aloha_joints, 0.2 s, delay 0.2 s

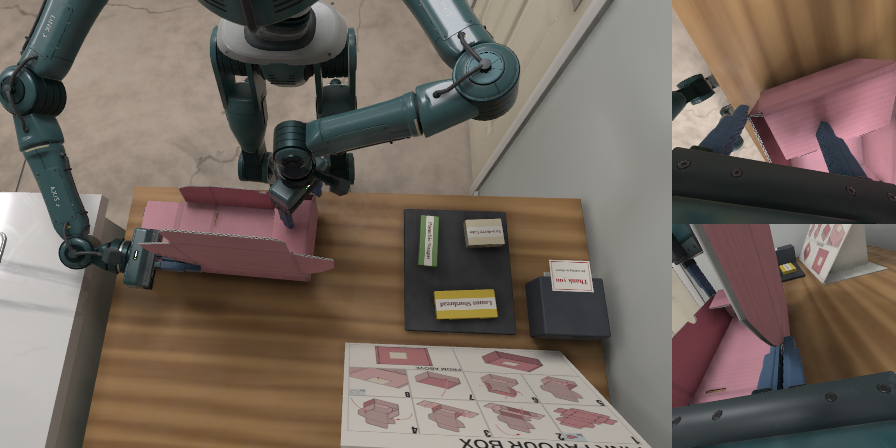R joints 57 38 -81 57 -21 64 -110, 531 -124 66, 2 97 -25, 100 -2 1, 2. L joints 92 30 -110 112 -103 70 -38, 407 84 85, 13 -1 -99, 82 -56 11, 80. Torso joints 469. Base. Camera 724 187 920, -32 -4 -95, -5 100 -3
[1.608, 0.518, -1.923, 1.962, -1.805, 1.228, -0.664, 0.73, 0.987, 0.660, -1.414, 1.000, -0.372, 1.120, -1.925, 0.02, 0.469, 0.000, 0.000, 0.000]

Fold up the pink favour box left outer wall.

[1.609, 0.510, -1.948, 1.812, -1.641, 1.209, -1.544, 0.52, 0.992, 0.655, -1.421, 1.011, -0.381, 1.108, -1.918, 0.00, 0.470, 0.000, 0.000, 0.000]
